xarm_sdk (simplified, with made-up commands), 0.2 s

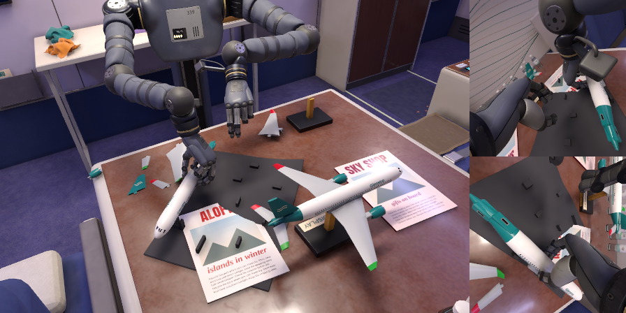R 691 -81 803, 5 -47 -88, 46 79 -39, 31, tips 16 22 124, 23 69 126, 7 68 125, -10 43 55, -22 42 50. L 635 58 894, 26 -5 -96, -95 19 -26, 30, tips 15 -24 124, 23 -70 125, 6 -69 125, -10 -40 66, -21 -39 59. Base. Camera 1430 -89 1444, -77 14 -62, 22 97 -7
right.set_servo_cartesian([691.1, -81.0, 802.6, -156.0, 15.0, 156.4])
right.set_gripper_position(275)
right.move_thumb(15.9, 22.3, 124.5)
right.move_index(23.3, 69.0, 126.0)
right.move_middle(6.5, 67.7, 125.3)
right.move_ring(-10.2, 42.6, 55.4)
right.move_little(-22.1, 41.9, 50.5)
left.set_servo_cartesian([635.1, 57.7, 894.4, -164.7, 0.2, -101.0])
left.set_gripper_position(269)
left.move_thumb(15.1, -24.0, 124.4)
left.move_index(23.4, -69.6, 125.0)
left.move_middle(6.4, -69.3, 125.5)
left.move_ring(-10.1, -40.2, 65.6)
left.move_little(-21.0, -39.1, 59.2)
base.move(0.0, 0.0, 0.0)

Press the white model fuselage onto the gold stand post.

right.set_servo_cartesian([692.6, -68.9, 803.3, -156.2, 15.2, 157.3])
right.set_gripper_position(147)
right.move_thumb(21.5, 58.8, 111.4)
right.move_index(20.8, 46.6, 118.4)
right.move_middle(5.4, 49.1, 116.7)
right.move_ring(-10.4, 42.8, 55.2)
right.move_little(-21.7, 41.9, 50.4)
left.set_servo_cartesian([634.5, 61.4, 894.2, -164.7, 0.1, -101.1])
left.set_gripper_position(267)
left.move_thumb(15.2, -24.1, 124.4)
left.move_index(23.9, -69.6, 124.9)
left.move_middle(6.4, -69.2, 125.5)
left.move_ring(-10.2, -40.3, 65.6)
left.move_little(-20.7, -39.1, 59.1)
base.move(0.0, 0.0, -0.5)
